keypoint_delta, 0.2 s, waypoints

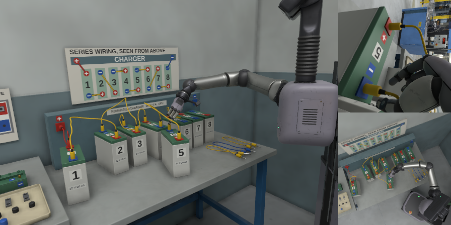R -5 291 1091, -54 84 8, -16 -1 -99, 14, tips 12 21 105, 13 59 105, 6 36 58, -8 34 52. Base. Camera 503, -1 22 97, 100 4 0

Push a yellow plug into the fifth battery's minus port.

R531470513521515498512506472t501490500i500508500m500501503r500499503 B500500500
